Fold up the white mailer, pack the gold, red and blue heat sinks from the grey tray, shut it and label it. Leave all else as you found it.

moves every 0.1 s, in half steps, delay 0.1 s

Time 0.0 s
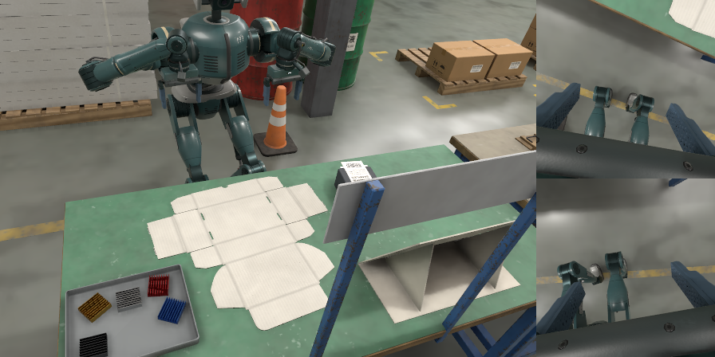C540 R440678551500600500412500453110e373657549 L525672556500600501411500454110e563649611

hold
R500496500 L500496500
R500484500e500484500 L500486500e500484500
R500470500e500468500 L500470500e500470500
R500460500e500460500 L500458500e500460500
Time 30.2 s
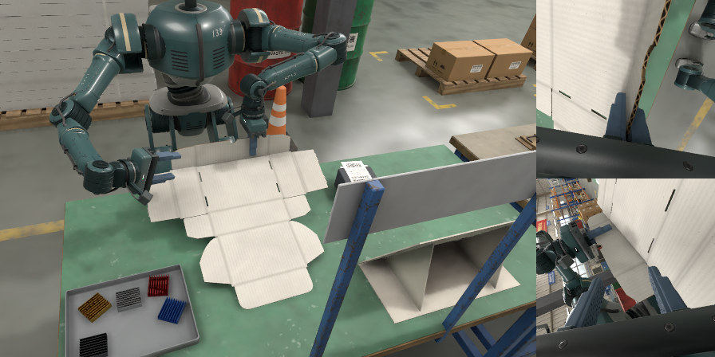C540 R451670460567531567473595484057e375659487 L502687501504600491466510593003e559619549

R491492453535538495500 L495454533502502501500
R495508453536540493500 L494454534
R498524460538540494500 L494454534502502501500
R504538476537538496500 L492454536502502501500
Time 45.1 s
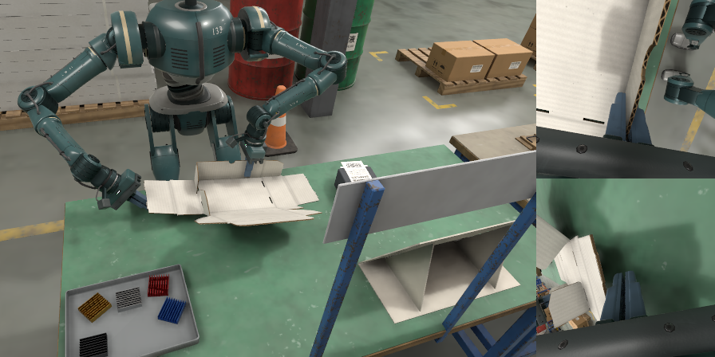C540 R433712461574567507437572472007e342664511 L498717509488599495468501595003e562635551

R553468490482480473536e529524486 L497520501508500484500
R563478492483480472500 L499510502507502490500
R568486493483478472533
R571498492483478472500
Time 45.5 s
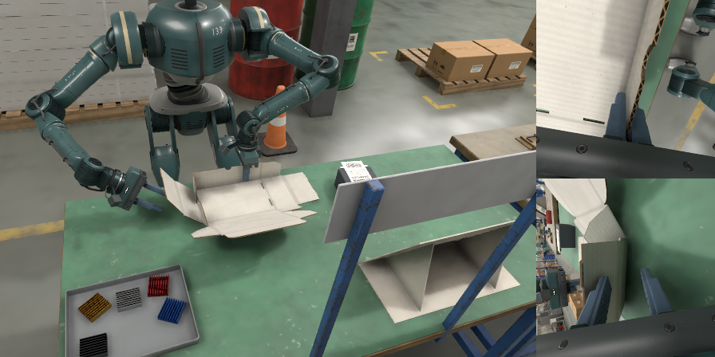C540 R444704459585551512460578452043e348669508 L497721509500600499467501595003e557636545

R572504491482478473530
R570508490482478473500
R567510487484478474526
R555506487487482479500
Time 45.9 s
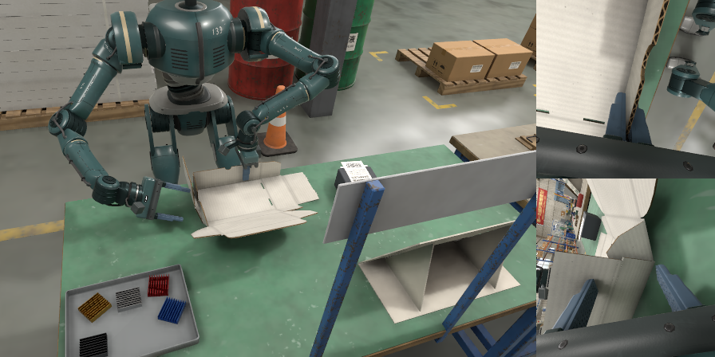C540 R460704457591534522487576437080e364679505 L497721509500600499468501595003e557636545

R542500485490484486520
R532502485494484491500
R527506492498486492500
R523508499498490492500
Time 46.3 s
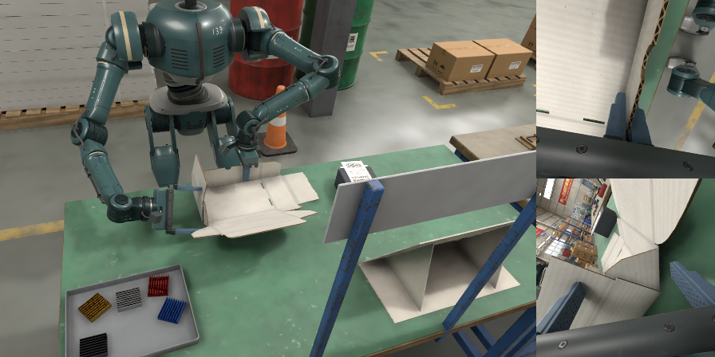C540 R469705453591524533506572431109e381680499 L497721509500600499468501595003e557636545

R522506503499490494500 L499504502
R530510509499488494500
R537510513499486494485
R528506516499492494500
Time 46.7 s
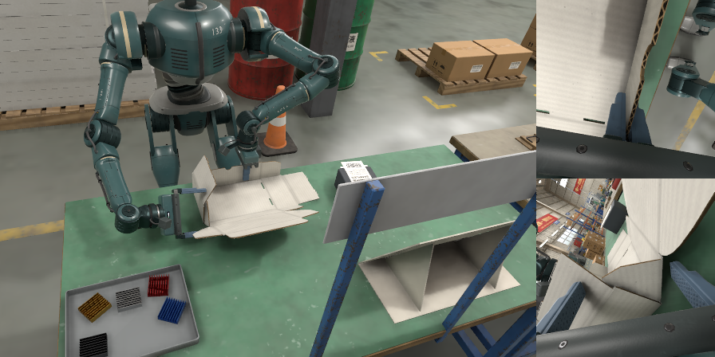C540 R474705454589518542518570431109e392678496 L498721509500600499467501594003e557636545

R512500518498502496472
R499498519497506498500
R493496517496506499460
R493496517494508501467
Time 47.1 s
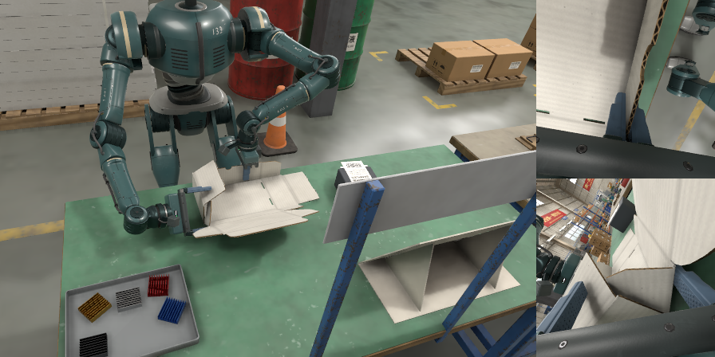C540 R477704458589515544523568431095e391681498 L498721509500600499467501594003e557636545

R492498519494508501466e449516521
R492498519496508499500
R493500517497510501500
R496508509495518507500
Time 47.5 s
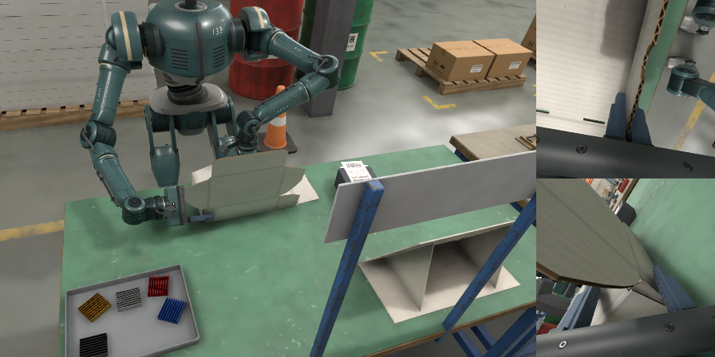C540 R476703461591515539520566427063e384684501 L498721509500600500468500595003e557636545

R498512503492524516500
R497518498490528525500
R495520494490534529505
R493520495488538535500
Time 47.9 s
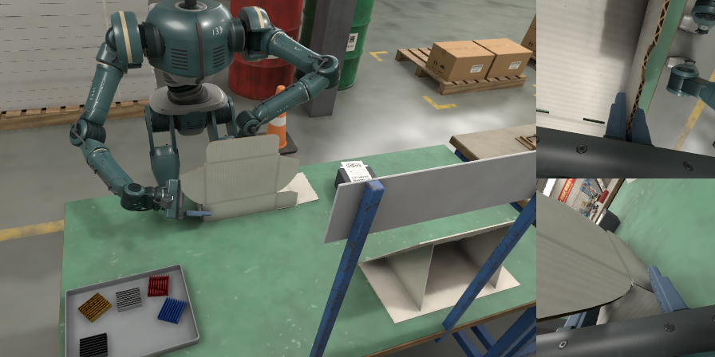C540 R475705462594526522501563422057e374685506 L497721509500600500468500595003e557636545

R492520502489540538508
R492516509492538536500
R492516519494534534495
R492518526494532537500
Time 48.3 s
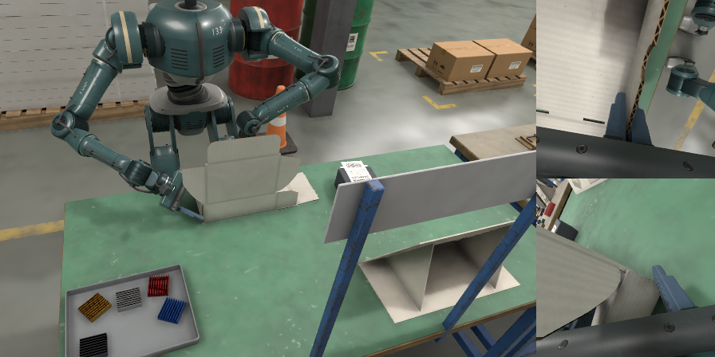C540 R473709461586550492463554424067e362679505 L498721509499600500468500595003e557636545

R491516528495532540489
R491516530498534542500
R489518534501536544493
R485522533503534548500
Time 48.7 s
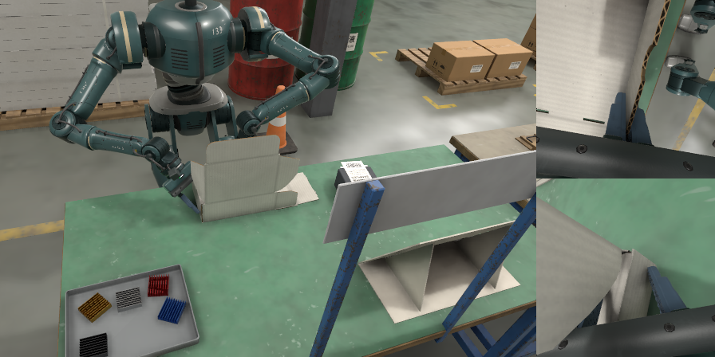C540 R471712466565571471432536436055e364679505 L498721509500600500469500595003e557636545

R486522534508532549491 L501504496498498499500
R487522533513530548500
R492526540520526545490
R492524533524520536488
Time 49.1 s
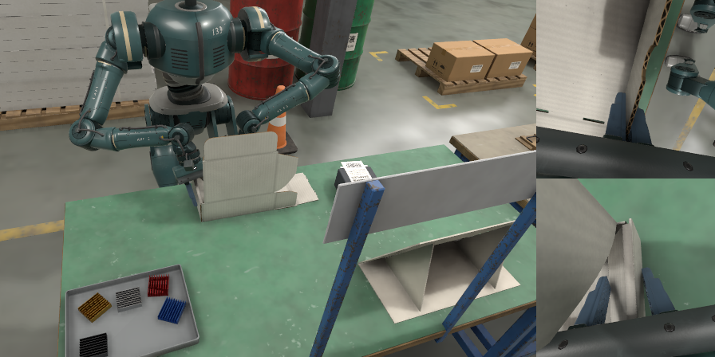C540 R468716472528589464410511458041e379682501 L498721509500600500469500595003e557636545

R494520523528508519490
R492514512522500507490
R490508508512498503490
R487504505507498505490
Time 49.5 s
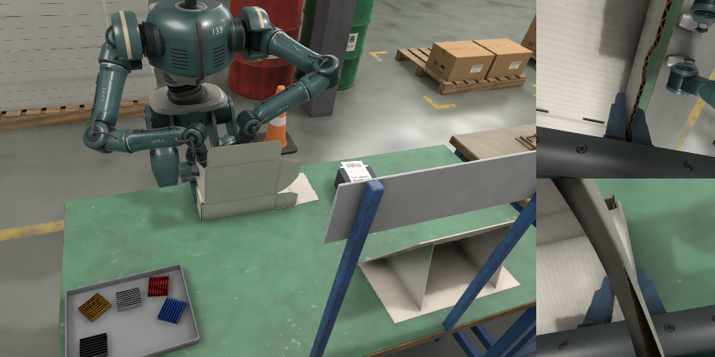C540 R466718475510596475405501467027e388682500 L498721510500600500469500595003e557636545

R488500504505498503490
R491498503502496504490
R493500503501496506490
R498500503501498503490 L502504494
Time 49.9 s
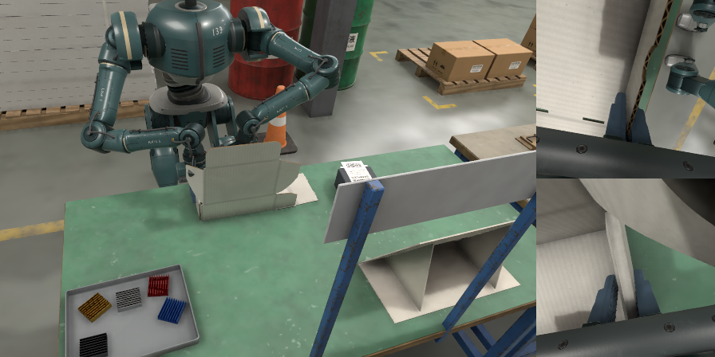C540 R464718475509597477406501467020e387682499 L497721510500600500470500595003e557636545

R498500503501498503490e499492494
R499500504501498503491
R499502504501498503492
R501502506501498503493
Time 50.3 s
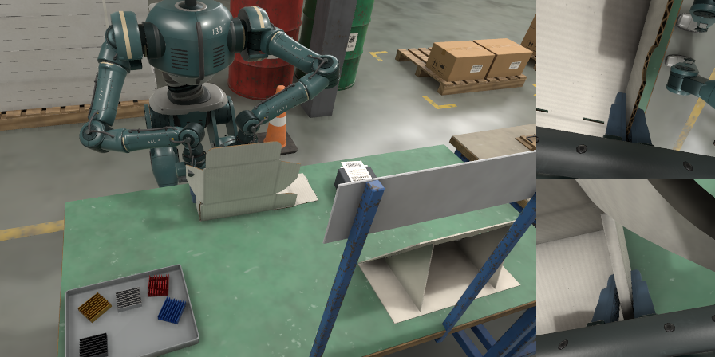C540 R464717475509597477405501467015e386681499 L497721510500600500470500595003e557636545

R501502506501498503493
R501502506499496502493
R503502507499496502494
R503502507500498500494
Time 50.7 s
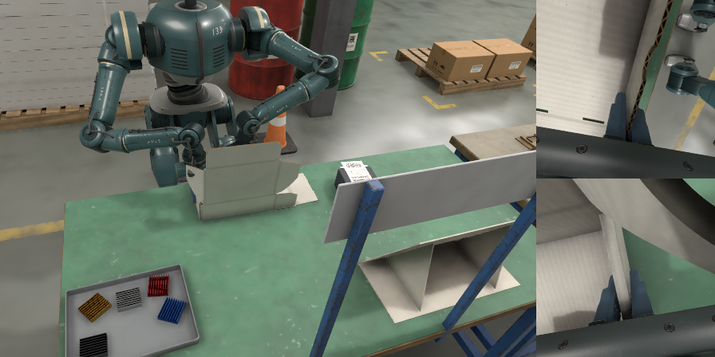C540 R463717475508597477405500467012e386681499 L497721510500600500470500595003e557636545

R503502507502498501494
R504498508502498501495
R504496508500496500495
R504496508501496498495
